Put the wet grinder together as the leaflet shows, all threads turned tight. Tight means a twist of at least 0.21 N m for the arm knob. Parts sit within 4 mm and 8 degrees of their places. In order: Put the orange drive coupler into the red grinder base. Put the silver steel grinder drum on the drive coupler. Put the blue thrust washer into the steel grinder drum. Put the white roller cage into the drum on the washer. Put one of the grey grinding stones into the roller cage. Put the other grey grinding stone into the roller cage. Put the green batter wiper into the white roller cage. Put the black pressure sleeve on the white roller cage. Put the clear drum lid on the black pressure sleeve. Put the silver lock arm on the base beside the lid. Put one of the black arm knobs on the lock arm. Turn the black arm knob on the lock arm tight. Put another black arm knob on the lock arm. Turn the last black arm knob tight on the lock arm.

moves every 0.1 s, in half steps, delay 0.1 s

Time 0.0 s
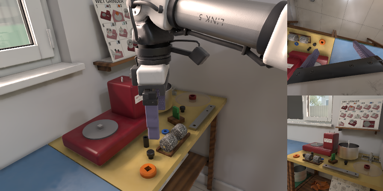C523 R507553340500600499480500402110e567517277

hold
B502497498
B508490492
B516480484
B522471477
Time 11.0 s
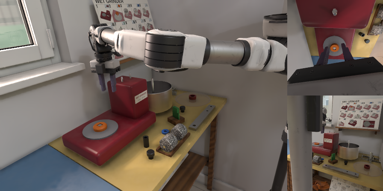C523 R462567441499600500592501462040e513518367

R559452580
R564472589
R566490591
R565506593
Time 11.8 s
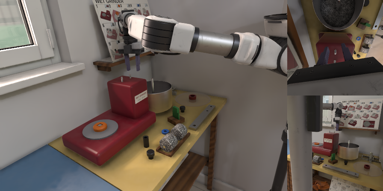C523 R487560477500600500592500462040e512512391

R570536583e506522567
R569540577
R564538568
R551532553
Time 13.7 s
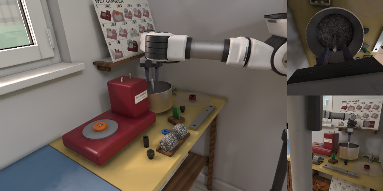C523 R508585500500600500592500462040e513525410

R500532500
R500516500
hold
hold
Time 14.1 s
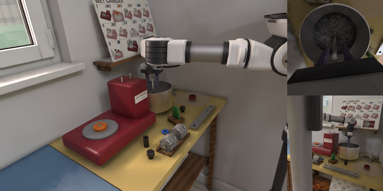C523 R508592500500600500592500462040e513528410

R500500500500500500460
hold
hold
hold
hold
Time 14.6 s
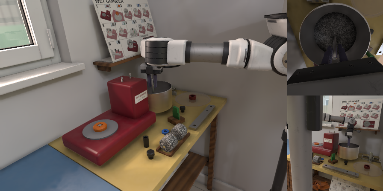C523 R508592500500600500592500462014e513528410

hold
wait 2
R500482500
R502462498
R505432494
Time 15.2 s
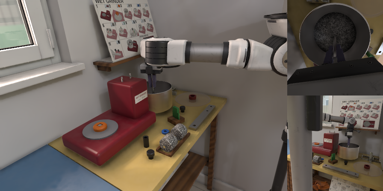C523 R508592500500600500592500462012e513528410

R513408487502498500500
R531388471502496500500
R547394452502496500500
R558408437502496500500
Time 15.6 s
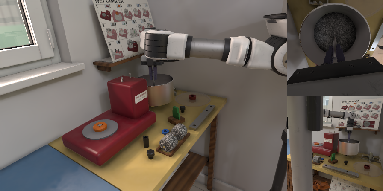C523 R511577497500600500593500463012e513520407

R565426428500496500500
R570436422500496500500
R568444418500494500500e501474432
R557450409500494500500e501482424
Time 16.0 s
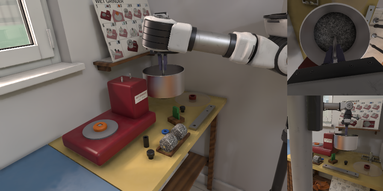C523 R524563483500600500594500466012e513511394

R540456399500496500500e505484410
R517462391500496500500e510486396
R497470389500494500500e515496389
R475476389500494500500e521504385
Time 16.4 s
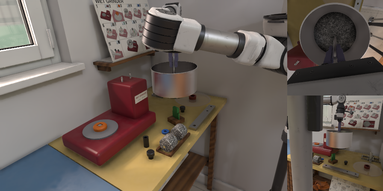C523 R533556463500600500595500469012e514509375

R460482392500494500500e527512384
R450488397e531522388
R443492400500494500500e538518393
R435494405e550494400
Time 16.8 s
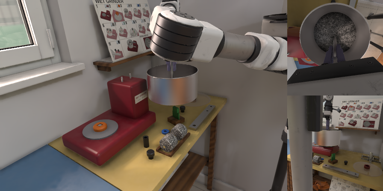C523 R526554441500600500596500472012e519512352

R429494407500494500500e553490411
R422494414500494500500e545502426
R417496422500494500500e534518443
R408500433500494500500e522520462
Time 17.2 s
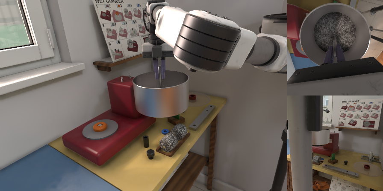C523 R512556421500600500597500476012e529513334

R403500444500494500500e510516481
R395500464e494512503
R389502481502494502500e480508524
R387502503502494502500e468504543
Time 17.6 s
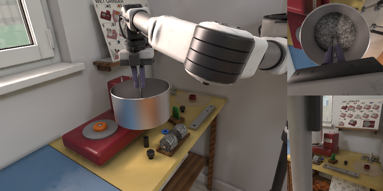C523 R492558409501600500598499480012e531517330

R390502519500494500500e458502562
R394500538500496500500e452502578
R397500548500496502500e454504586
R404498557502496502500e457498594
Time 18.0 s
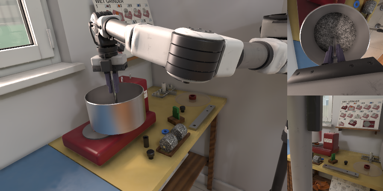C523 R469561411501600500599499483012e523518341

R416496558502494502500e463496595
R437494550e472498582
R458492538500498502500e482498563
R480488520e490496537
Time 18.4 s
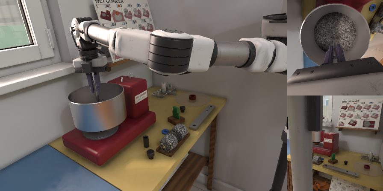C523 R451563422500600501599500487012e515519359

Re496496516
hold
hold
hold
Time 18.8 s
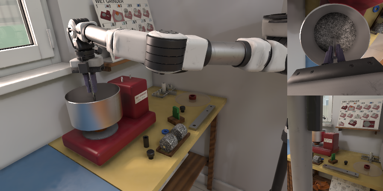C523 R448564424500600500599500487012e514520363

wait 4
R504484500
R504482500
hold
hold
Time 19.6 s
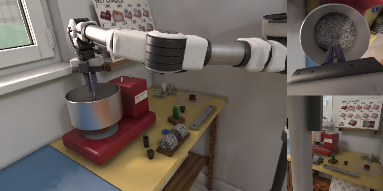C523 R448563425500600500599500487012e514520363

R502486498
hold
R502492498
R502508496
R502518496
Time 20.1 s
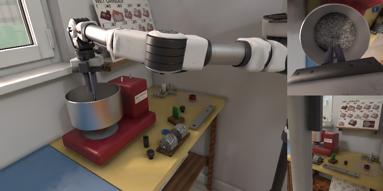C523 R448564424500600500599500487012e514520363

R502516496
R504506500
R504502500
R502502500
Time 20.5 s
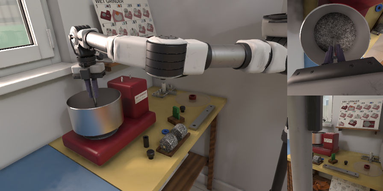C523 R448570424500600500599500487012e514523362

R502504500
R502500500
hold
R502488498
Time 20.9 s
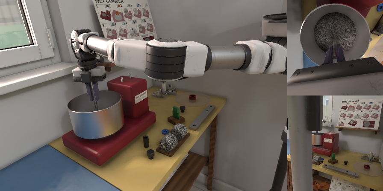C523 R448573424500600500599500487012e513524362

hold
hold
R502498500500500500518
hold
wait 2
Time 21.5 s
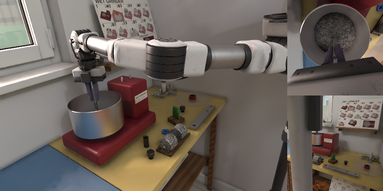C523 R448573424500600500599500487012e513524362

hold
hold
hold
hold
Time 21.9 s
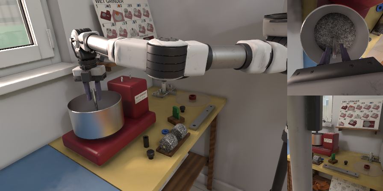C523 R449572424500600500599500487030e513524362

hold
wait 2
R500502500
R498504500
hold
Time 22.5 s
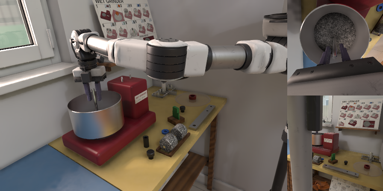C523 R448573424500600500599500487030e513524362

hold
hold
R500476500
R500452500
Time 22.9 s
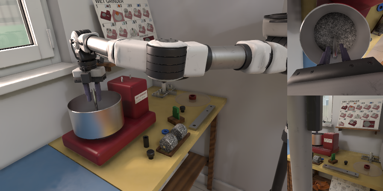C523 R448573424500600500599500487030e513525362

R500434500
R506434501500500500512
R528446501504504500500
R558464500506508499500
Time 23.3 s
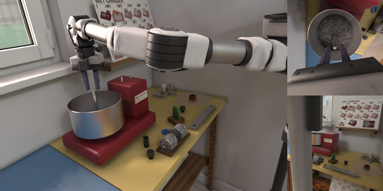C523 R449560424500600501599500487030e514519363

R588488500510514497500
R604510502515518495500
R610532505517520496500
R608546506517520494500
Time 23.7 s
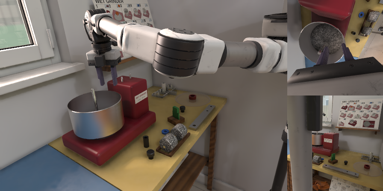C523 R468559424501600509597501476042e518519350

R603562512515520493500
R595572515515520491500
R589580517515520491500
R583586516515520491500
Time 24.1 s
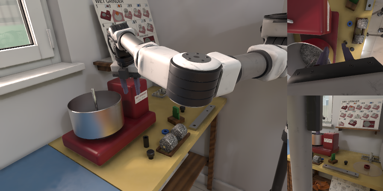C523 R488572427507598519593500463042e524530338

R577590515515520491500
R573592515515520491500
R565596514515518491500
R559600512513518491500
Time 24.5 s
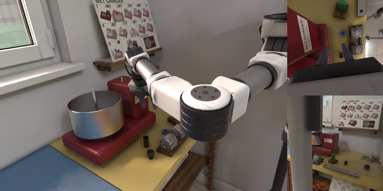C523 R504591431516595527586500450042e528545332

R553600509513518491500
R546594506511518491500
R532576503509514493500
R520554502507510495500
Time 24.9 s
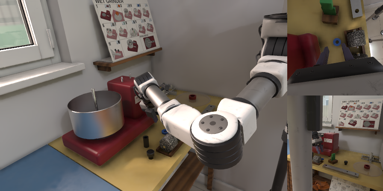C523 R514611433525591533579500439042e534560330

R508528501
R502508500
hold
hold
hold
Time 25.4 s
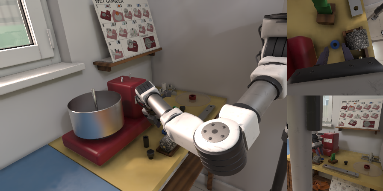C523 R516616433528590534578500437042e536565330

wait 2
R505518507
R511532513
R511534515
R507524509
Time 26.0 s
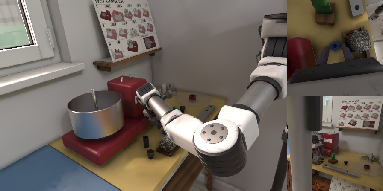C523 R517619434528590534578500437042e536566331

R504514504
hold
hold
R500500500500502500479
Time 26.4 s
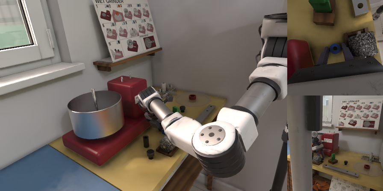C523 R518623436528590534578500437042e536568332

hold
R500500500500500500500
hold
hold
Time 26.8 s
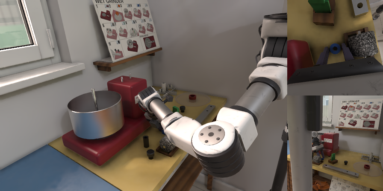C523 R518623436528590534577500436042e536568332

hold
hold
hold
R496478500500498500500
R488452497500494500500
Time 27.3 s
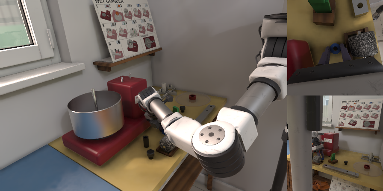C523 R518623436528590534577500436032e536568332

R473426493500486500500
R459412490500480500500e493466489
R451404487500476500500
R445404485500474500500
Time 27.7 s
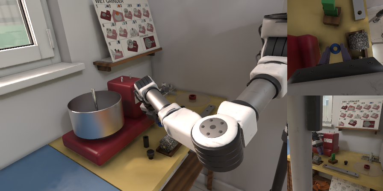C523 R513609434524590536583500444032e535562330

R441404484500472500500
R441406486500472498500
R437408486500474498500
R433410487502474500500
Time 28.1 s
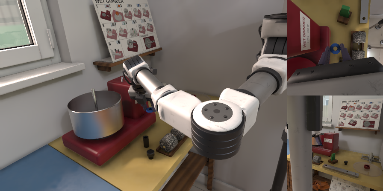C523 R503591431518590540591500459032e533551329

R427414487500474502500
R421420488500472502500
R415426490500472500500
R410432491500474500500
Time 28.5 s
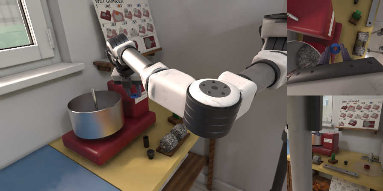C523 R486571428509590543598500479032e529540330

R404442493500474500500
R398452494500474502500
R396466494500474502500
R400480494500476502500
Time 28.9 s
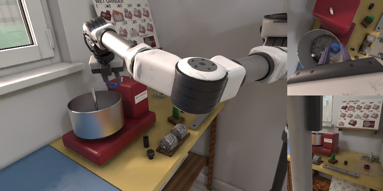C523 R466558426502590544600499498032e524531337

R420494496500480502500
R444502499500486502500
R472504499
hold
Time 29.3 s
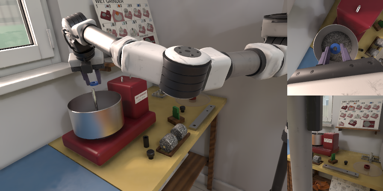C523 R450555425495590544599500512032e520528345

hold
hold
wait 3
R498512500
R498522500
